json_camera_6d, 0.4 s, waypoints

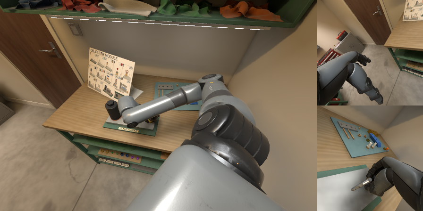R -51 84 698, 0 67 74, 88 -35 32, 15, tips 16 31 123, 25 62 123, 6 64 124, -14 43 56. L -548 211 307, 0 67 74, 74 50 -45, 96, tips 17 13 122, 29 -106 123, 6 -107 125, -18 -107 121. Base. Head -48 48. Camera 624, 0 -67 -74
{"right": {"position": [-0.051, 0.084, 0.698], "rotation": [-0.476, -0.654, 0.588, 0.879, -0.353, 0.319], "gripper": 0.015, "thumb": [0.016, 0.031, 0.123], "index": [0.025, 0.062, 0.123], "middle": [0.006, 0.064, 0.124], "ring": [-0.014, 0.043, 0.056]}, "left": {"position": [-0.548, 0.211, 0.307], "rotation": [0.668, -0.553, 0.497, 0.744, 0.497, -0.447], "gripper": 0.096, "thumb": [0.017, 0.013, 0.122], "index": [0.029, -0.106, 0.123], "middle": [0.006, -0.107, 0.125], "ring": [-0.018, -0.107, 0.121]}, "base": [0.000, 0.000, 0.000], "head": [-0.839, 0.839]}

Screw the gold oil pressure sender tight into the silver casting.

{"right": {"position": [-0.051, 0.083, 0.701], "rotation": [-0.492, -0.647, 0.582, 0.871, -0.366, 0.329], "gripper": 0.002, "thumb": [0.016, 0.030, 0.123], "index": [0.025, 0.063, 0.123], "middle": [0.006, 0.065, 0.124], "ring": [-0.013, 0.043, 0.056]}, "left": {"position": [-0.548, 0.211, 0.307], "rotation": [0.668, -0.553, 0.497, 0.744, 0.496, -0.448], "gripper": 0.096, "thumb": [0.017, 0.013, 0.122], "index": [0.029, -0.106, 0.123], "middle": [0.006, -0.107, 0.125], "ring": [-0.018, -0.107, 0.121]}, "base": [0.000, 0.000, 0.000], "head": [-0.838, 0.839]}
